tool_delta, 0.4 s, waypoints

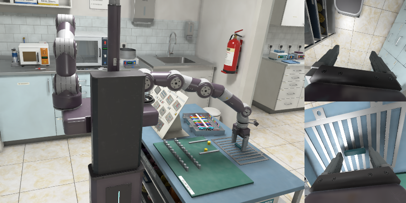R 558 744 1309, 6 100 2, 37 0 -93, 78. L -451 577 1445, 0 100 0, -93 0 -36, 94. Base. Camera 776, 2 36 93, 100 -7 0

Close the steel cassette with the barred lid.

R500499508500500500500 L500500500 B500500500
